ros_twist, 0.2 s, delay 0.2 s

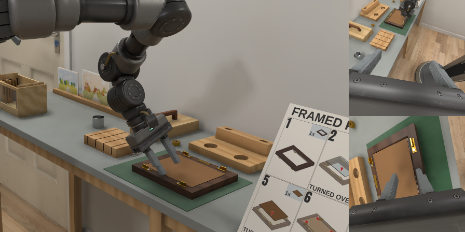R 493 -426 47, 15 -53 -83, -86 34 -38, 42. L 506 125 303, -7 -81 -58, -98 15 -9, 110. Camera -574 -896 525, 88 38 -29, 41 -91 4

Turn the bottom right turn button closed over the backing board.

right_twist: {linear: {x: -0.027, y: -0.035, z: 0.028}, angular: {x: 0.35, y: 0.14, z: 0.02}}
right_gripper: {position: 0.042}
left_twist: {linear: {x: 0.000, y: 0.000, z: 0.000}, angular: {x: 0.00, y: 0.00, z: 0.00}}
left_gripper: {position: 0.110}
